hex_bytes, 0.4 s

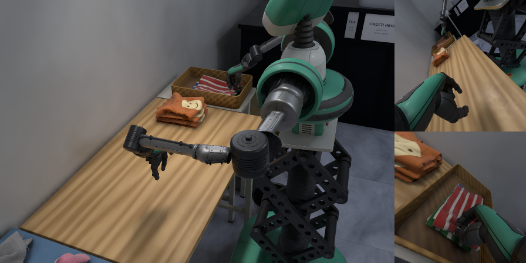R 164 926 1830, 0 100 0, -91 0 42, 0, tips 17 44 123, 23 58 126, 4 57 126, -13 52 122, -28 53 109. L -142 809 1008, 0 100 1, -33 0 -95, 20, tips 15 -23 124, 15 -71 125, 7 -44 74, -10 -40 66, -22 -39 59. Base. Camera 978, -1 55 84, 100 3 0

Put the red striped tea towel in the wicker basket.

80080080F800800800E077BF5EF8EE80991786C7FC8BF8397FF87F8027FF86D7FF800800800800800800CA9800800800800800800800800800800800800800800800800800800
